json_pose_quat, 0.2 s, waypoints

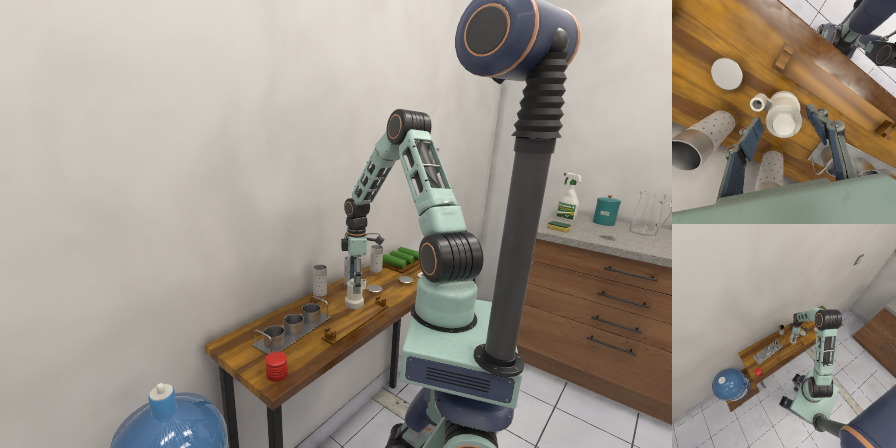R 345 -351 88, 0 0 -100, -43 90 0, 77. Base. Camera 23 800 684, 31 -90 -30, -94 -33 1
{"arm": {"position": [0.345, -0.351, 0.088], "rotation": [0.000, 0.220, -0.976, -0.001], "gripper": 0.077}, "base": [0.000, 0.000, 0.000]}

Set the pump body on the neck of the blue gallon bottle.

{"arm": {"position": [0.345, -0.351, 0.079], "rotation": [0.000, 0.220, -0.976, 0.000]}}
